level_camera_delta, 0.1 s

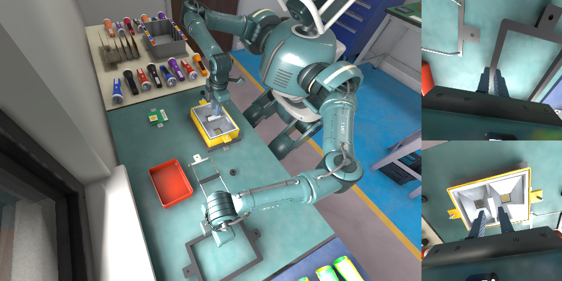R 50 576 584, -1 100 1, 44 1 -90, 28. L 48 663 148, 0 100 0, 44 0 -90, 11. Base. Camera 690, 4 80 60, 100 -5 0

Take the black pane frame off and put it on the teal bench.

R500500500 L500512501500500500489 B500500500
